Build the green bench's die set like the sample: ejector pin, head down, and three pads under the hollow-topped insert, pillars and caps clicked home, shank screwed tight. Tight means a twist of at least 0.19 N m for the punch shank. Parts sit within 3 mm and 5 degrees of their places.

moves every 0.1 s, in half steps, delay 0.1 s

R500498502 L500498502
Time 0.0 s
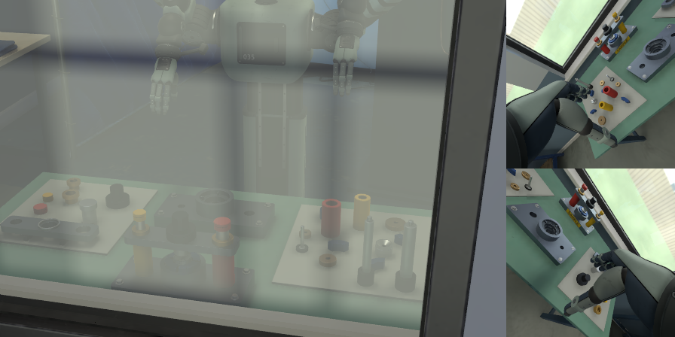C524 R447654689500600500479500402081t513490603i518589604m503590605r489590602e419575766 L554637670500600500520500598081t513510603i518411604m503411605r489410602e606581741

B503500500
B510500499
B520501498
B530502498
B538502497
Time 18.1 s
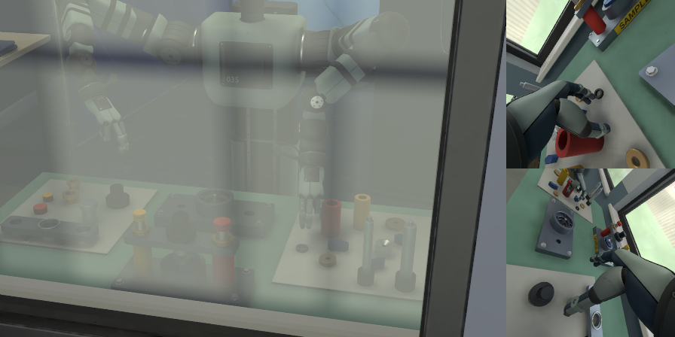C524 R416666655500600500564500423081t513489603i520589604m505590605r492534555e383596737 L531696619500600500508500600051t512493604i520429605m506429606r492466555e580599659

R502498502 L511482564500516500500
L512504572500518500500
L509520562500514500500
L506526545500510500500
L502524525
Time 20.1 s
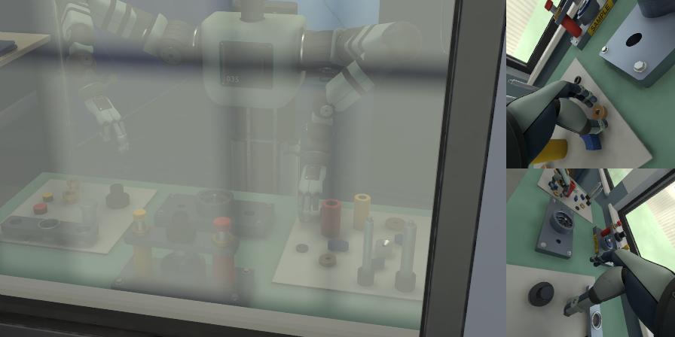C524 R416666655500600500564500423081t513489603i520589604m505590605r492534555e383596737 L533706637500600500523500597031t512484605i520439605m506440606r492466555e586607658

L502506502t500496500i500505500m500506500
Lt500495500i500505500m500506500
Lt500498500i500505500m500501500
Lt500501500i500506500
Lt500495499i500502499m500504498
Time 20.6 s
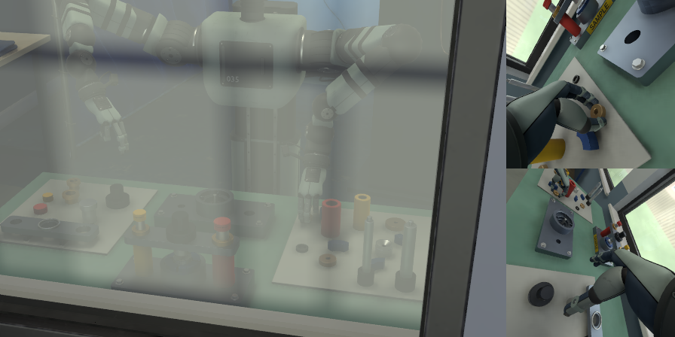C524 R416666655500600500564500423081t513489603i520589604m505590605r492534555e383596737 L533707637500600500523500597024t513481605i520445606m506444606r492466555e586608658

Lt501488498i500503499m499507498r500500498
Lt501486497
Li499504499r500500498
Lm500507497r500500498
L500498502i499505498r500500498
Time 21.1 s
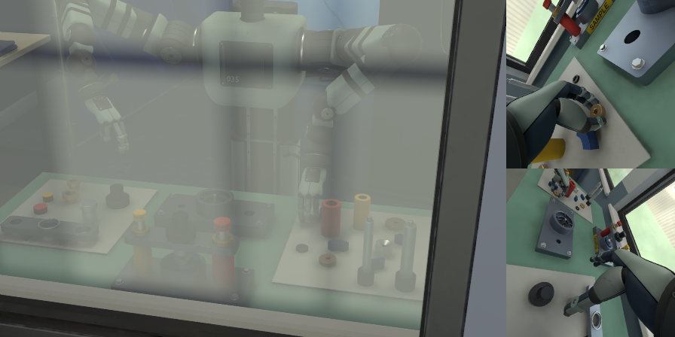C524 R416666655500600500564500423081t513489603i520589604m505590605r492534555e383596737 L533707638500600500523500597022t513480605i520445606m505445606r492466553e586608658

L500488502r500500498
L496474501500504500500r500500498
L479460503500510500500r500500498
L461452506500516500500r500500498
L439452505500524500500r500499498
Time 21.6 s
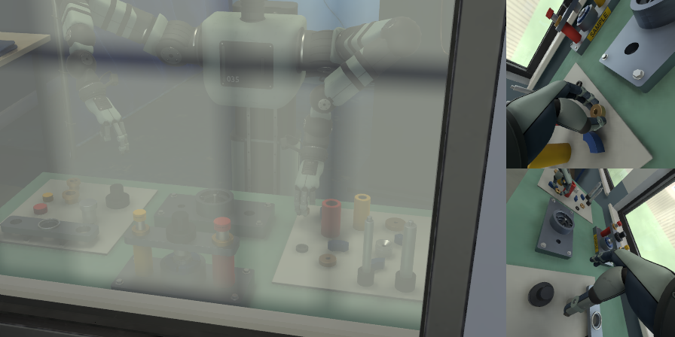C524 R416666655500600500564500423081t513489603i520589604m505590605r492534555e383596737 L528699638500600499530500596022t513480605i520446605m505445606r492466550e584602659

L422454507502530500500
L418460506502534500500
L422464507500536500500r500499499e468486495
L424468507500534500500
L424472507500534502500
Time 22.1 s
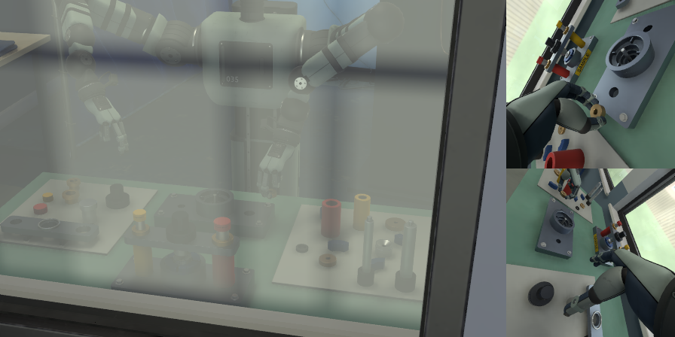C524 R416666655500600500564500423081t513489603i520589604m505590605r492534555e383596737 L509690638501600500555500584022t513480605i520446605m505445606r492464548e575596659

L418474508500534502500
L416476508500534500500
L416482508500530500500
L420488507500526502500
L436500507500516502500e453514487
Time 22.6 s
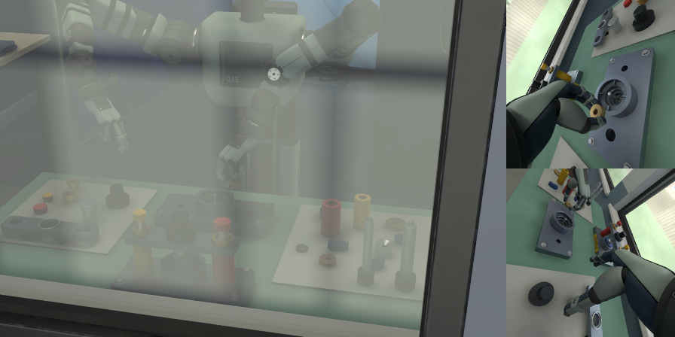C524 R416666655500600500564500423081t513489603i520589604m505590605r492534555e383596737 L487684640501600500577500564022t513480605i520446605m505445606r492464547e562593657

L455512506
L479518503
L496516501500500502500
L502512500
L504506501
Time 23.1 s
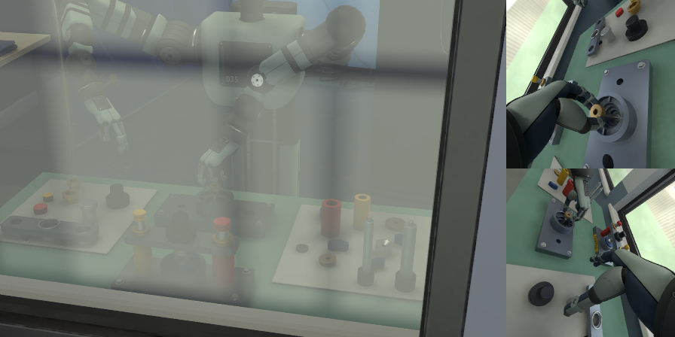C524 R416666655500600500564500423081t513489603i520589604m505590605r492534555e383596737 L478688640500600500580500560022t513480605i520446605m505445606r492464547e553597654

hold
L502500502
hold
hold
hold
L502500502496500497500
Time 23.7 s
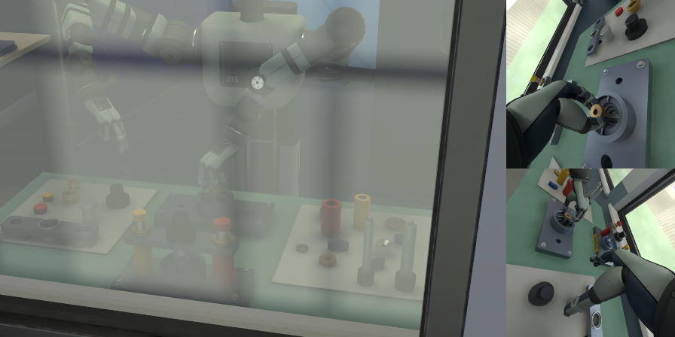C524 R416666655500600500564500423081t513489603i520589604m505590605r492534555e383596737 L478689640500600500580500560022t513480605i520446605m505445606r492464547e553597654

L499504504495500495500
L499506504495500495500
L500508502
L502510500
L504510501
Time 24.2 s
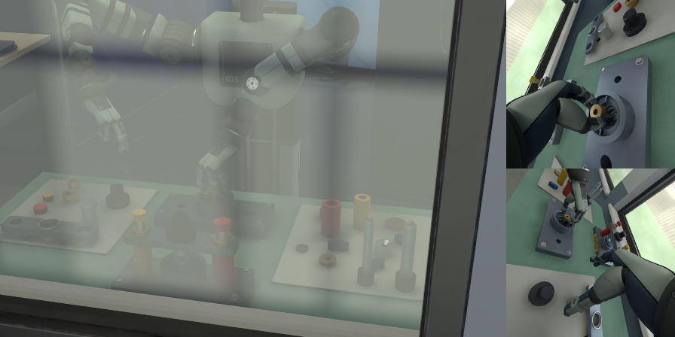C524 R416666655500600500564500423081t513489603i520589604m505590605r492534555e383596737 L478691640503600497580500560022t513480605i520446605m505445606r492464547e550597654

L504508503
L502508502
L502508502
L502510502t500487497
L502510502
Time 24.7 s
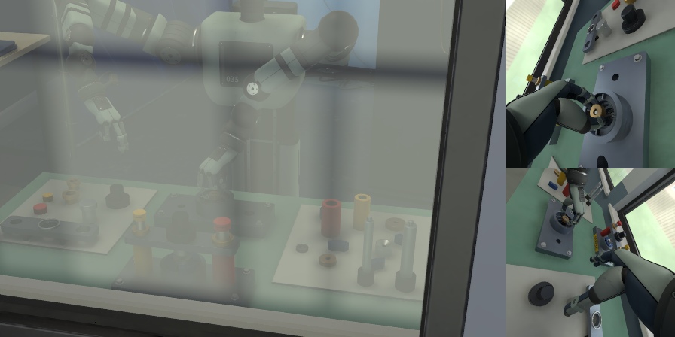C524 R416666655500600500564500423081t513489603i520589604m505590605r492534555e383596737 L478694640503600497580500560022t513480605i520446605m505445606r492464547e549599653

L502508502
L502506500
hold
hold
L504500503
hold
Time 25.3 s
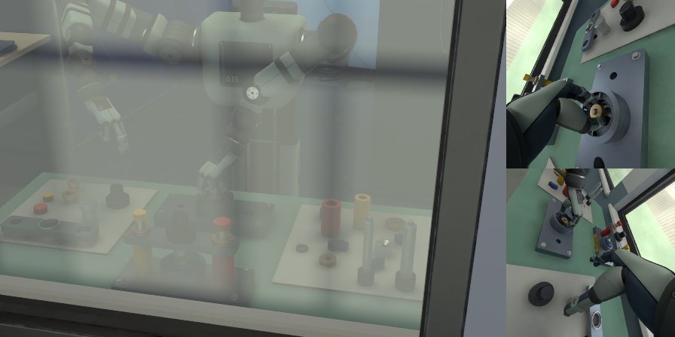C524 R416666655500600500564500423081t513489603i520589604m505590605r492534555e383596737 L478695640503600497580500560022t512480605i520446605m505445606r492464547e548600652

hold
Lt500490498i499503499m500505498
Lt500497500i500501500m500502500
Lt500501500i500499500m500499500
hold
Li500499500
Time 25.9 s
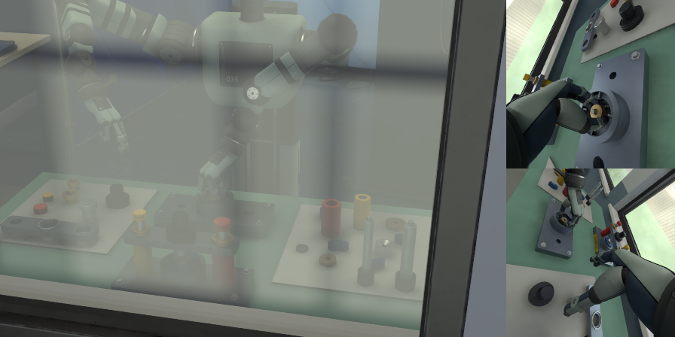C524 R416666655500600500564500423081t513489603i520589604m505590605r492534555e383596737 L478696640503600497580500560024t512481605i520445605m505444606r492464547e548601652

Lt500501500i500499500m500499500
Lt500503500i500497500m500497500
Lt500504500i500495500m500492500r500501502
Li500495500m500491499r500501504
Lm500491500r500502505
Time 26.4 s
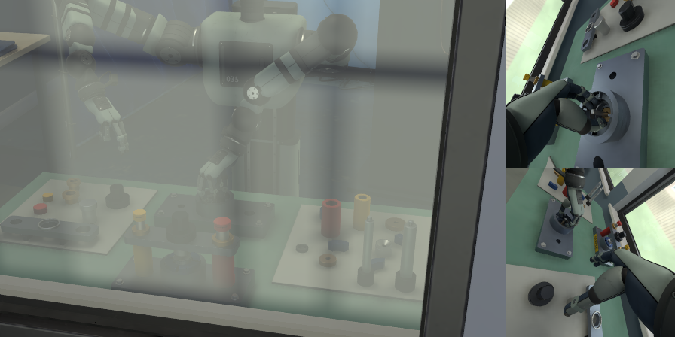C524 R416666655500600500564500423081t513489603i520589604m505590605r492534555e383596737 L478695640503600497580500560029t512483605i520441605m505443605r492465549e549600652

Lm500491500r500501505
Li500499500m500492501r500501504
Lt501500500
hold
Lt500499500m500492502
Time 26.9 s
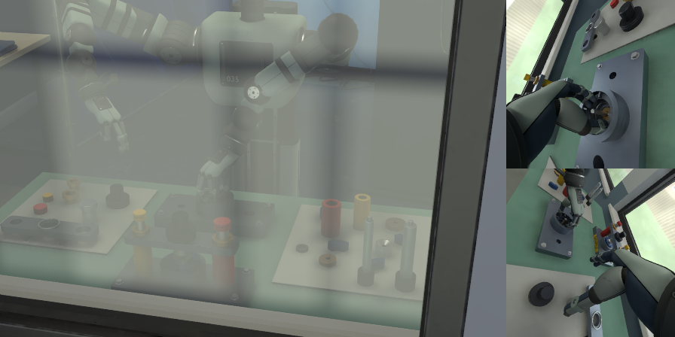C524 R416666655500600500564500423081t513489603i520589604m505590605r492534555e383596737 L478695640503600497580500560034t513485605i520438605m505439604r492467555e549600652

hold
Lm500492502
L498498498t500502500i500498500m500489502
L498488498t500505500i500494500m500485501
L503474496t500508500i500491500m500481500
L516460488502502500500t500510500i500490500m500480499
L534454477t500509500i500492500m500483498
L559468456500504500500t500505500i500495500m500500499e576496507
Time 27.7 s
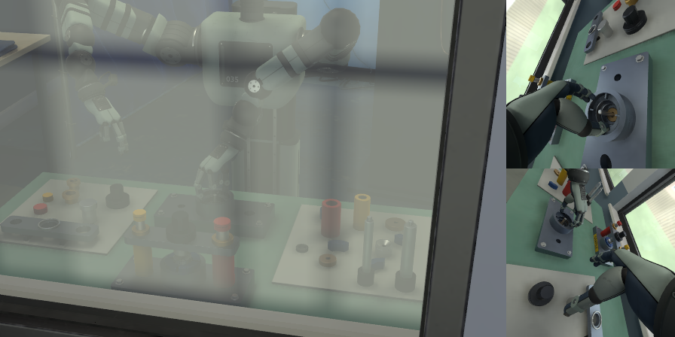C524 R416667655500600500564500423081t513489603i520589604m505590605r492534555e383596737 L479690639503600497580500560055t512492605i520429605m505420605r492467555e551597654

L580484439500506500500m500508501
L591496428502508502500m500509501
L589500428502508502500
L589504430500508500500
L587508432500508500500
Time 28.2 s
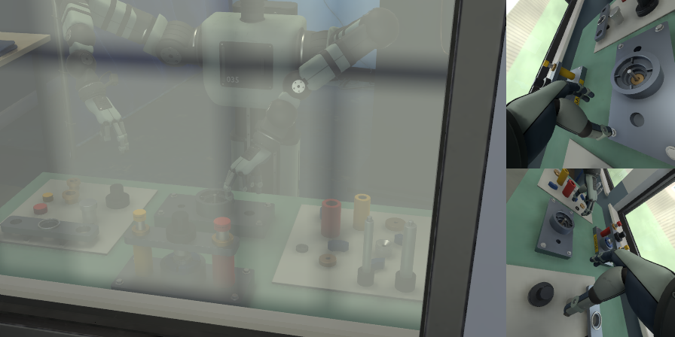C524 R416666655500600500564500423081t513489603i520589604m505590605r492534555e383596737 L501686621502600498584500555061t512497605i520424605m505423605r492467555e577600658

L587510432502508502500
L589512430502508502500
L589516430500508500500e526532500
L584520433500508500500
L578522438500506502500
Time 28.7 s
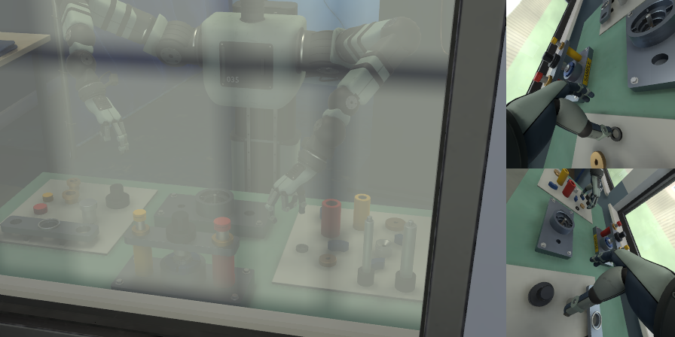C524 R416666655500600500564500423081t513489603i520589604m505590605r492534555e383596737 L525690603501600499588500548061t512497605i520424605m505423605r492467555e587607659

L571522446500506500500
L557522456
L541522468
L525522481500500500500
L513518492
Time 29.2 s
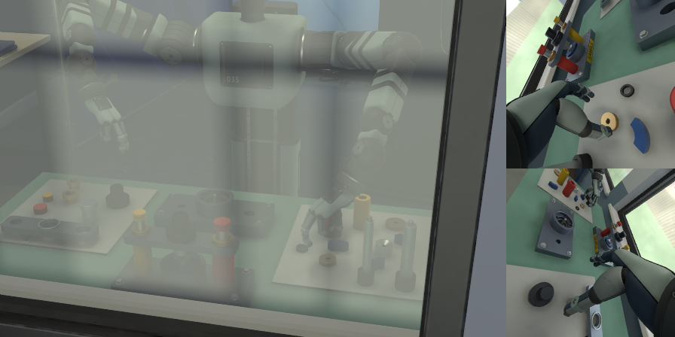C524 R416666655500600500564500423081t513489603i520589604m505590605r492534555e383596737 L540696591500600500589500545061t512497605i520424605m505423605r492467555e586613657

L504512499
L500506502
hold
hold
hold
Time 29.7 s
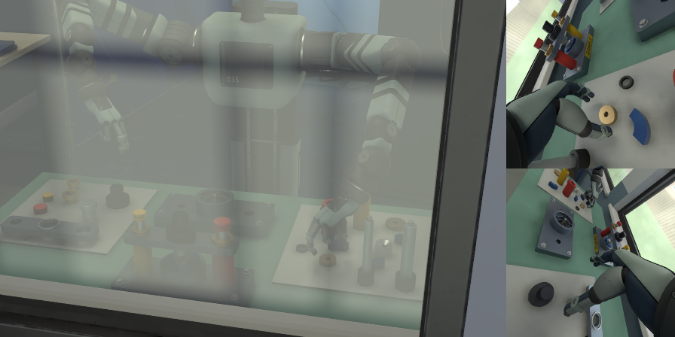C524 R416666655500600500564500423081t513489603i520589604m505590605r492534555e383596737 L541699589500600500589500545061t512497605i520424605m505423605r492467555e585615656

L502512502i500502500m500502500
L502522502t500497500i500505500m500505500
L502526502i500505500m500505500
L500524502t500497500i500505500m500505500
L502520502t500497500i500505500m500505500
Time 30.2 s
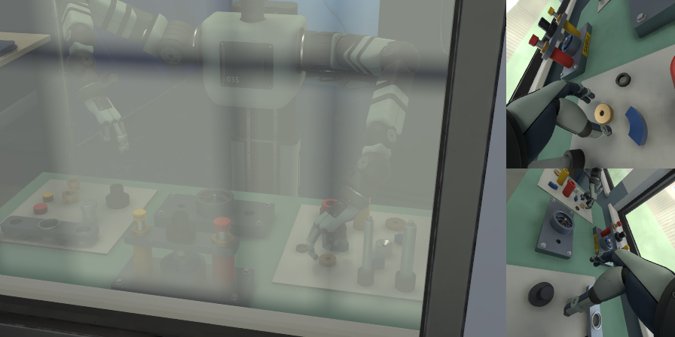C524 R416666655500600500564500423081t513489603i520589604m505590605r492534555e383596737 L541704589500600500589500545054t512495605i520429605m505428605r492467555e584618655

L502514502t500497500i500505500m500505500
L500510502t500497500i500505500m500505500
L500506502t500497500i500505500m500505500
Lt500497500i500505500m500505500
Lt500496500i500505500m500505500
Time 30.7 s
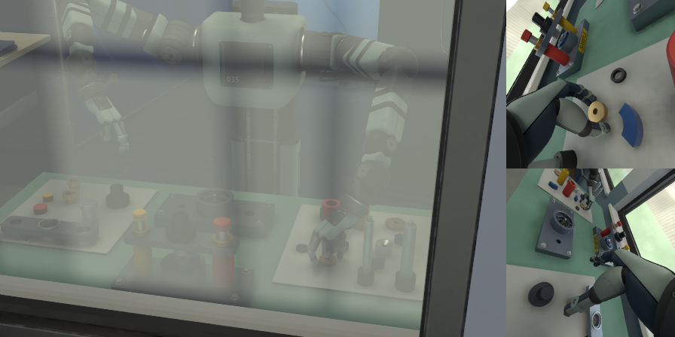C524 R416666655500600500564500423081t513489603i520589604m505590605r492534555e383596737 L541708589500600500589500545044t512491605i520436605m505435605r492467555e584620654

Lt500496500i500505500m500505500
Lt500495500i500505500m500505500
Lt500495500i500505500m500505500
Lt500497500i500501500m500501500
Lt501491499i499503499m500503499r500499499
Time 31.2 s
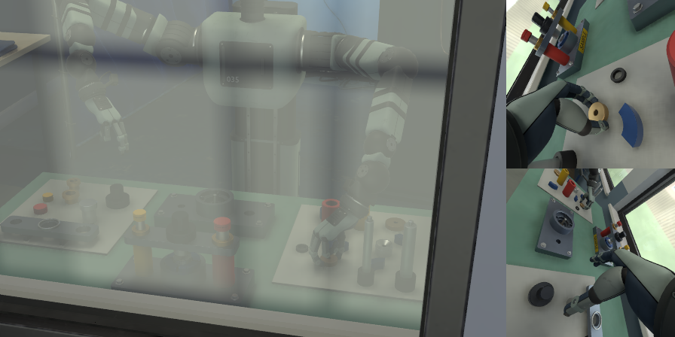C524 R416666655500600500564500423081t513489603i520589604m505590605r492534555e383596737 L541708589500600500589500545033t512488605i520442606m505441606r492467555e584620654

Lt501486497i499505498m500505497r500500497
Lt501484497i499507498m500506497
Lt501484497i499509498m500509497r500500498
Lr500500498
Lr500500498
Lr500500498
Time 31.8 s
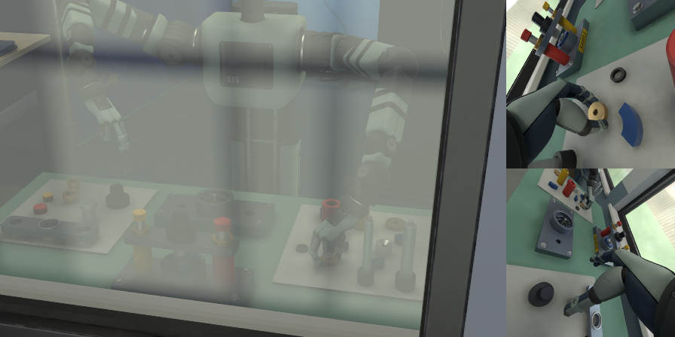C524 R416666655500600500564500423081t513489603i520589604m505590605r492534555e383596737 L541708589500600500589500545031t513486605i520443605m505442605r492466551e584620654

L500496502
Lr500500498
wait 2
L499484504r500499499
L495470507
L479460521500498500500
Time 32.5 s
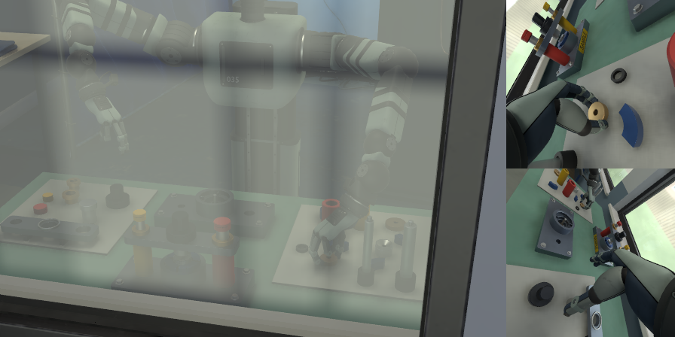C524 R416666655500600500564500423081t513489603i520589604m505590605r492534555e383596737 L541705590500600500589500545031t513486605i520443605m505442605r492466548e584618655

L460458537500496500500
L440456552500494500500r500499499e508470511
L426458564500494500500e505468511
L419462569500494500500e495468507
L417466569502492500500
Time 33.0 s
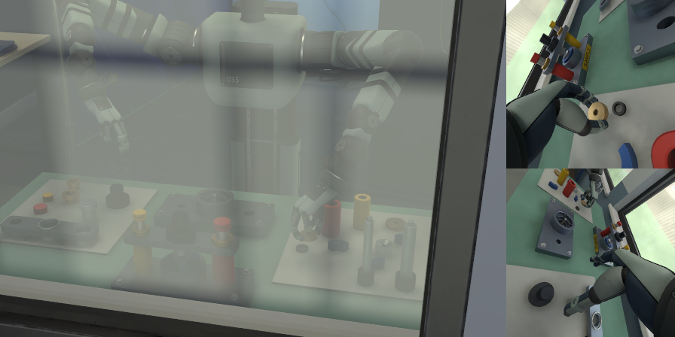C524 R416666655500600500564500423081t513489603i520589604m505590605r492534555e383596737 L529696600500600500588500548031t513486605i520443605m505442605r492465547e587610658

L419470569502492500500
L417470571500492500500
L417474571500492500500
L417478571500492500500
L417480573500492500500
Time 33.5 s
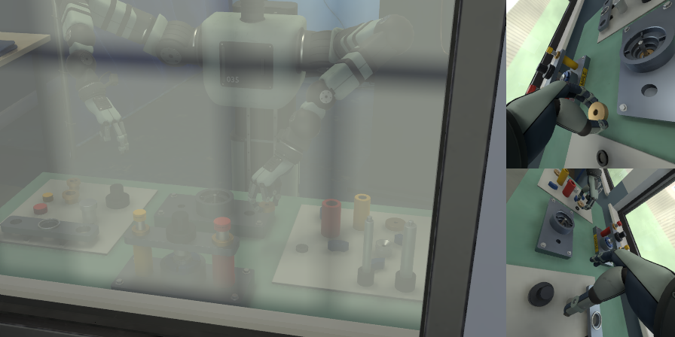C524 R416666655500600500564500423081t513489603i520589604m505590605r492534555e383596737 L506688618500600500584500555031t513486605i520443605m505442605r492464547e579602658

L417482573500494500500e431480488
L422488567502494500500e429484490
L430494563
L444502551500498502500
L458510538
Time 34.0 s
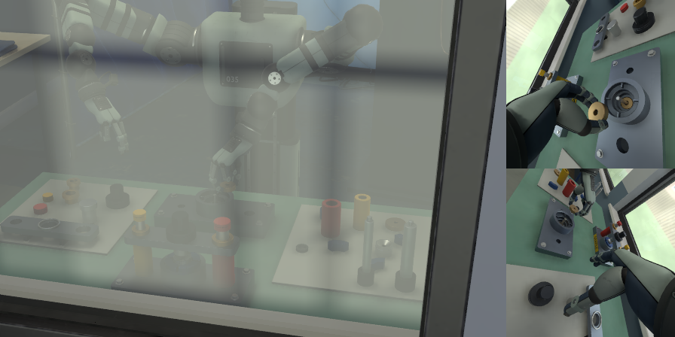C524 R416666655500600500564500423081t513489603i520589604m505590605r492534555e383596737 L482684637500600500580500559031t513486605i520443605m505442605r492464547e558595655

L479518521
L495518507
L504514501
L504506501
hold
